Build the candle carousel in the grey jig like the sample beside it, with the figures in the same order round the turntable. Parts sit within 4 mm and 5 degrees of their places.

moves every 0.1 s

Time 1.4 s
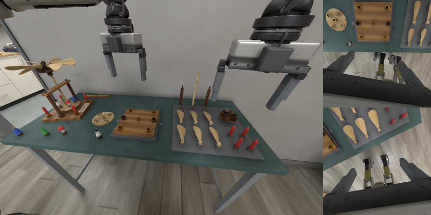C535 R548535303500600500595500467110e599493253 L471532342500600500594500467110e416489297 E519535

hold
R500498500 L500498500
R500493500e500493500 L500493500e500493500
R500485500e500485500 L500485500e500484500
R500478500e500479500 L500478500e500479500
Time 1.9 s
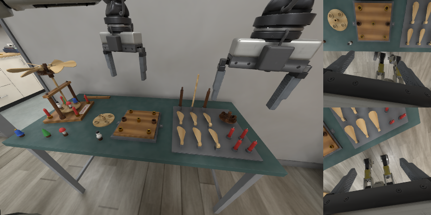C535 R548534303500600500595500467110e598494253 L471532342500600500594500467110e416490297 E519535

R500474500e499477500 L500474500e501478500
R500475500e499477500 L500475500e501478500
R500478500e500478500 L500478500e500478500
R500479500e500478500 L500478500e500478500
R500479500e500479500 L500479500e500478500
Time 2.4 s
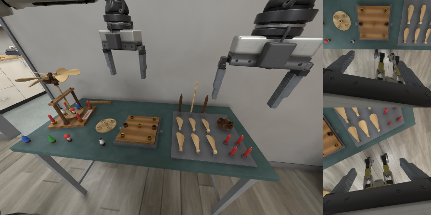C535 R548533303500600500595500467110e598493253 L471530342500600500594500467110e416490297 E519535

R500478500e500479500 L500479500e500479500
R500478500e500479500 L500479500e500479500
R500480500e500479500 L500479500e500479500
R500480500e500479500 L500480500e500479500
R500481500e501480500 L500481500e500480500
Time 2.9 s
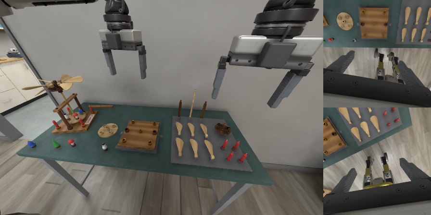C535 R548533303500600500595500467110e598493253 L471530342500600500594500467110e416489297 E519535

R500485500e502481500 L500485500e499481501
R500493500e502488500 L500493500e498488501
hold
hold
hold
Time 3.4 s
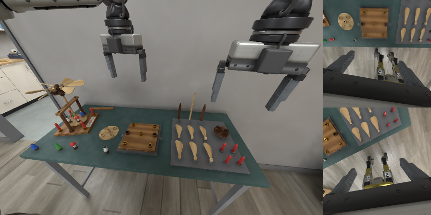C535 R548535303500600500594500467110e599493254 L471533342500600500594500467110e415489297 E519535

hold
hold
L500499500 E490512
E468537
E444565
E431581
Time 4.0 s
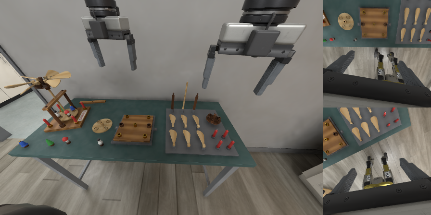C542 R540532309500600500597500477110e595490265 L459530339500600500597500477110e409486289 E513542

E436575
E458550
hold
hold
hold
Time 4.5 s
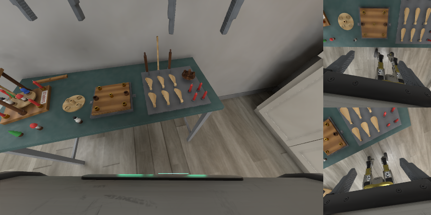C557 R521527320500600500600500499110e585484289 L436524331500600500600500499110e397481271 E500557

hold
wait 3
B500500505
B500500514
B499500524
B499500533
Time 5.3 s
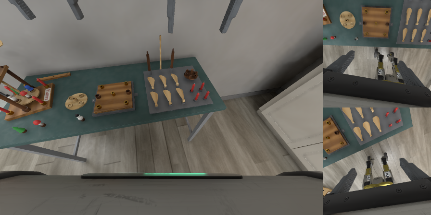C557 R521527320500600500600500500110e584484289 L435524331500600500600500499110e397481271 E500557

L499500499 B499500541
R499500500 B499500549
L499500500 B498500557
B498500564
B498500570
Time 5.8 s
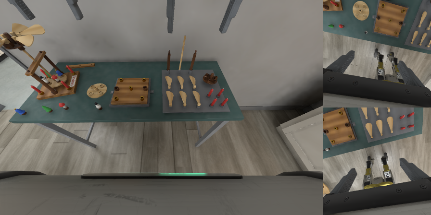C557 R520527320500600500600500500110e584484289 L435524331500600500600500499110e397481271 E500557

B498500574
B498500578
L499500499 B498500581
R499499500 B498499582
B498499583
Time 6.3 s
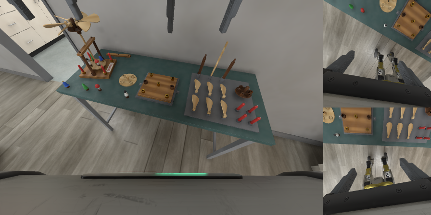C557 R520527320500600500600500499110e584484289 L435524331500600500600500499110e397481271 E500557

B498500582
B498500581
B498500578
B498500574
B498500569
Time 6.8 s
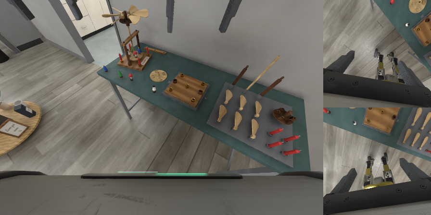C557 R520526320500600500600500500110e584484289 L435524331500600500600500499110e397481271 E500557

B498500564
R501500500 L501500500 B498500558
B498500550
B499500541
L501500501 B499500533
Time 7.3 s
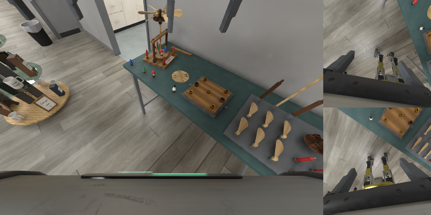C557 R520526320500600500600500499110e584484289 L435524331500600500600500499110e397481271 E500557

R501501500 L501500501 B500500524
B500500515
R501500500 L501500500 B501500505
B505500493
L501500501 B514500479
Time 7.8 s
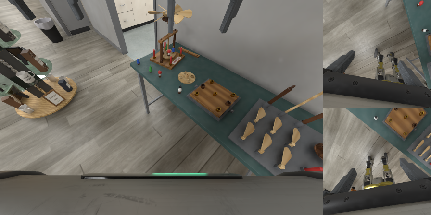C557 R521526320500600500600500499110e585484289 L436524331500600500600500499110e397481271 E500557

B525499466
R502501502 B535498454
R502501502 L501501503 B542498443
L502500501 B548498434
B553497428
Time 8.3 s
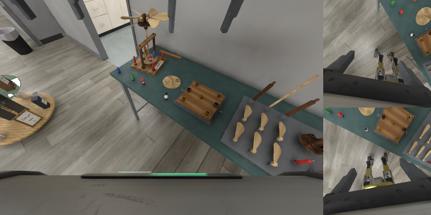C557 R521526320500600500600500499110e585485289 L436524331500600500600500499110e398481272 E500557

L501500501 B556496425
B556496423
B555496424
B552496429
B547497436
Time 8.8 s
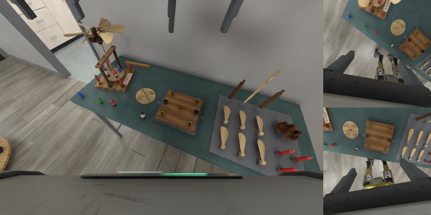C557 R521527320500600500600500499110e585485289 L436524332500600500600500499110e398481271 E500557

B541498444
B533498454
L499500498 B524499466
B514500480
hold
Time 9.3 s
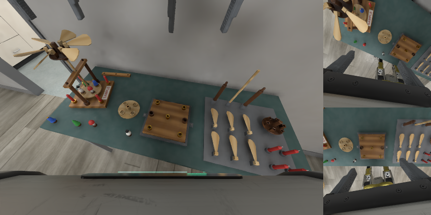C557 R521527320500600500600500500110e584484288 L436524331500600500600500499110e397481271 E500557

R498499498 L498499497
hold
hold
hold
L500500501
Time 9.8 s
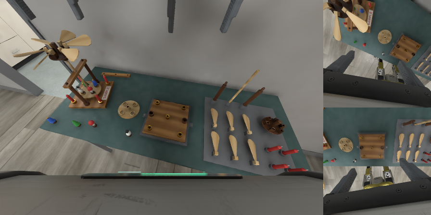C557 R521526320500600500600500500110e584484289 L436524331500600500600500499110e397481271 E500557

hold
hold
R506503502 L501507500
R514506503 L503515500
R526512506 L505528500500499500500
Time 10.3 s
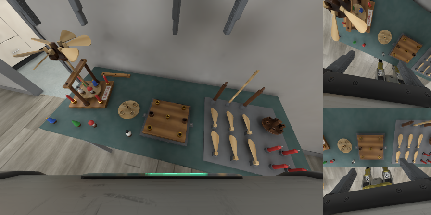C557 R525528321500600500600500500110e587486289 L436528331500600500600500500110e397482272 E500557

R536517509 L508539501e492517508
R543520510 L509547501500499500500
R545521511 L509550501500498500500
R546521511e529516485 L510551500
R546521511500500500460 L510550500500499500500e497522513
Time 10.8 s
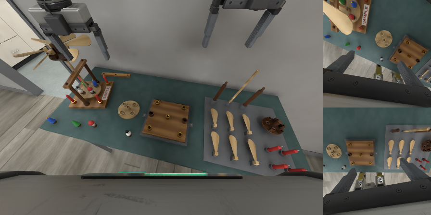C557 R548539326500600500600500500110e602495283 L441554331500600500600500502110e394490277 E500557

R546521511500500500460 L509550500500499500500
R546521511500500499460 L509550500500498499460
R546521511500500499462 L510550500500499500460
R546521510 L509550500500499500460
R546521511 L509551501501499500472e504527516
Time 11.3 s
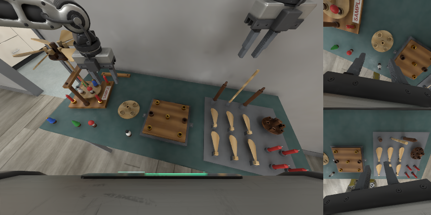C557 R572550332500600500600500500034e614504275 L446581332500600500600500505045e395501285 E500557

R546521511 L509550501501498500500e506526516
R544521511 L509550500e510523516
R542520510 L509550500500499500500
R534518508 L510550500500499499500e509530513
R525517506 L509548501e510532512
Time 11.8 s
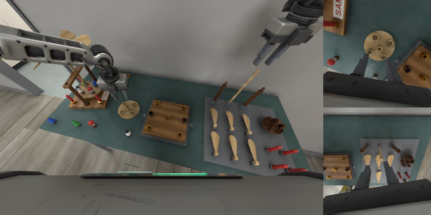C557 R593561337500600500600500500034e619511270 L451608332500600500600500507042e400516293 E500557

R513514503e502503497 L507541500500499500500e509527511
R505511501 L505533500e510519508
R501506500 L503523500501499500500
L500515500
L500506501
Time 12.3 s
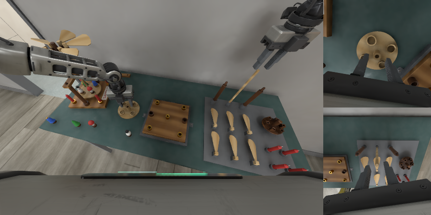C557 R596565337500600500600500500034e620512269 L453621332500600500600500508042e405525297 E500557

hold
hold
L500506500
L500513500
L500515500
L500512501
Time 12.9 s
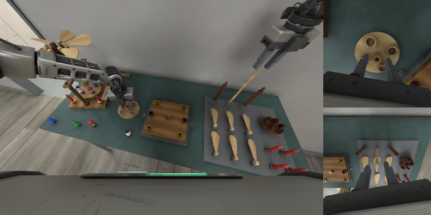C557 R596565337500600500600500500034e620512269 L453626332500600500600500508042e406528298 E500557

L500507501
hold
hold
L500500500499500500460
L500500500499500500460
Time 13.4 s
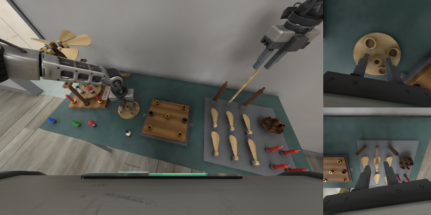C557 R596565337500600500600500500034e620512269 L453627332500600500600500508041e406529298 E500557

L500500500500500500460
hold
L500499500
L500495500
L502489499
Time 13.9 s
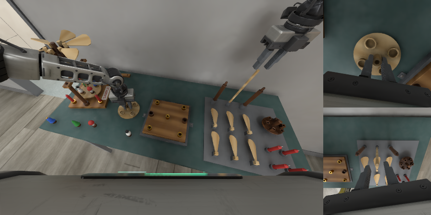C557 R596565337500600500600500500034e620512269 L453627332500600500600500508021e406529298 E500557

L510483497500501500500
L519479494500502500500
L529475491500503500500
L536472489500503500500
L541473487500503500500
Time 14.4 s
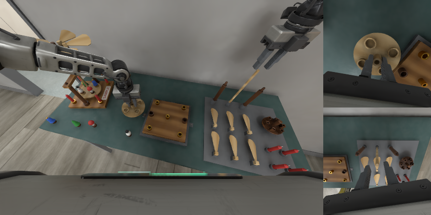C557 R596565337500600500600500500034e620512269 L465615328500600500600500504021e410523300 E500557

L544477486500503500500e527486512
L547486485500504500500
L548493485500504500500
L549498484499503500500
L549500485500503499500
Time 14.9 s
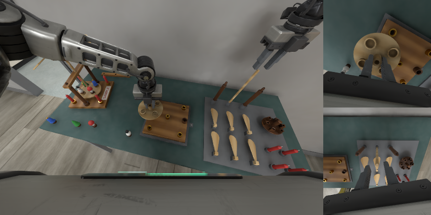C557 R596565337500600500600500500034e620512269 L489608320499600500600501498021e427520306 E500557

L544501486500503499500
L538500488500503499500
L528502491500502500500
L519506494
L510508497
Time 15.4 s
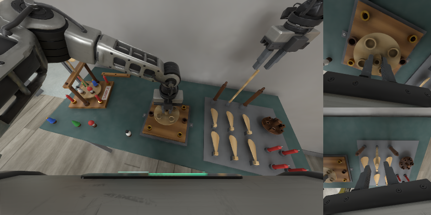C557 R596565337500600500600500500034e620512269 L507610315500600500600500494021e443524308 E500557

L503509499
L500506500
hold
hold
L500500500
hold
